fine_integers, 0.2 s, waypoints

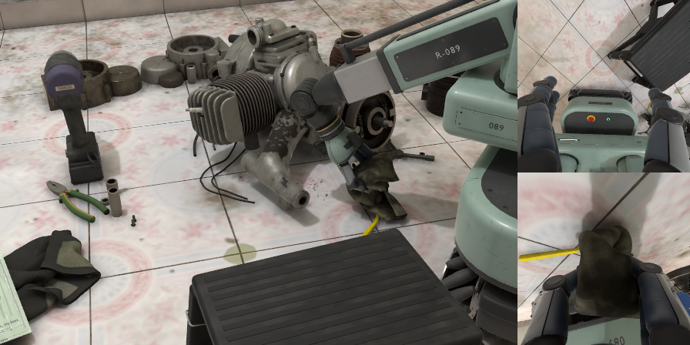R 11 -472 68, -17 56 -81, -98 -5 17, 8, tips 0 -12 143, 12 11 146, -12 16 145. L 529 -7 525, 0 0 -100, 0 -100 0, 126, tips 0 75 145, 12 -74 147, -12 -74 147. Camera 1155 -11 895, -70 -46 -54, -53 85 -3
1063,-47156,6772,-19352,19472,7734,843,0,-1179,14299,1151,1141,14597,-1152,1607,14493,52915,-686,52535,-31414,7,-63,12610,0,7515,14544,1152,-7408,14653,-1152,-7408,14653

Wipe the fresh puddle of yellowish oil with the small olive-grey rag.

1066,-47145,6774,-19321,19524,7740,0,0,981,13075,1152,-952,13595,-1152,82,13810,52924,-698,52524,-31421,7,-57,12610,0,7515,14544,1151,-7408,14653,-1152,-7408,14653
